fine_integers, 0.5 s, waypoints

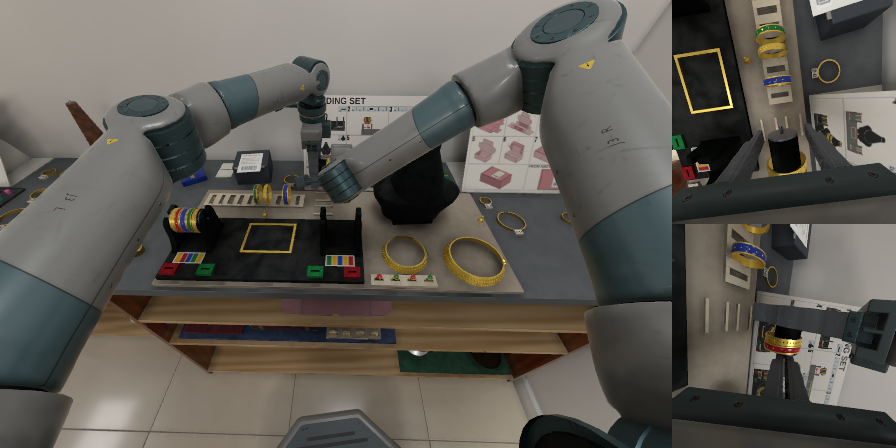R 740 -90 149, 87 -11 -47, 47 -7 88, 4. L 755 -18 121, 0 1 -100, 99 -13 0, 75. Base. Head -6 46. Camera 137 -10 549, 69 -7 -72, -11 -99 0
74043,-9047,14935,16443,14372,8656,438,75528,-1814,12101,-23613,-20709,-106,7472,0,0,0,-1084,7992

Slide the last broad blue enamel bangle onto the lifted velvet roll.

74049,-8926,14950,16430,14368,8644,39,76814,8317,4603,-23694,-20594,-95,7472,0,-22,0,-1077,7991
